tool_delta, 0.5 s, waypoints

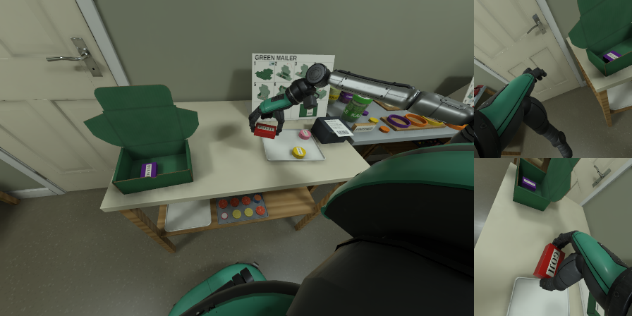R 125 353 450, 0 100 0, -97 1 24, 70, tips 15 4 124, 24 88 125, 7 88 125, -10 42 56, -22 42 51. L -472 311 79, 7 98 20, 32 16 -93, 96, tips 16 36 106, 21 -130 107, 4 -130 108, -13 -131 105, -31 -125 83. Base. Head -30 42. Camera 483, 5 75 66, 100 -7 0

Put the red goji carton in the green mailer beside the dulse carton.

R599622496498499565485t500513500i500492500m500494500r500500501l500500500 L500500500t500500500i500500500m500500500r500500500l500500500 B500500500
